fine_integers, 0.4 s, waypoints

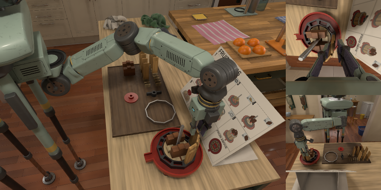R 628 -448 161, -1 0 -100, 98 -18 -1, 23. Base. Camera 301 -699 702, 30 64 -71, 91 -42 0
62807,-44799,16066,-24128,-20052,52,2304,0,0,0

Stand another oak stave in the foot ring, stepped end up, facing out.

63246,-41743,19281,-26948,-15979,4,2401,30,-53,-1
